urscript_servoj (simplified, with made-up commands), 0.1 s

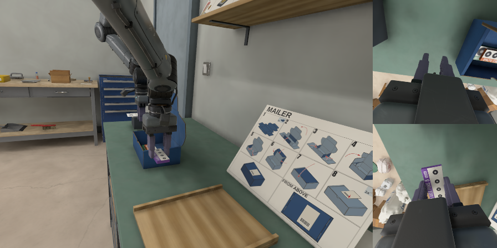R joints -19 44 -47 108 -24 -59 -16, 130 -215 122, 0 0 -100, 99 12 0, 39. L joints -20 45 -46 106 -23 -56 84, 130 232 112, 0 0 -100, 8 -100 0, 28. Torso joints 758. Base. Camera 5 -790 395, 33 90 -29, 94 -33 6
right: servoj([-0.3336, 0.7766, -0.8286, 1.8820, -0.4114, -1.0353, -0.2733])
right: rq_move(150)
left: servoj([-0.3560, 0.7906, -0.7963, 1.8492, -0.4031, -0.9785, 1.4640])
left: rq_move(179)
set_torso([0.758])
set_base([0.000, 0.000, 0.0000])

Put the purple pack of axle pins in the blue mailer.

right: servoj([-0.2709, 0.6431, -0.9043, 1.8543, -0.3690, -1.1544, -0.2928])
right: rq_move(176)
left: servoj([-0.3562, 0.7910, -0.7956, 1.8492, -0.4040, -0.9774, 1.4645])
set_base([0.000, 0.000, -0.0001])
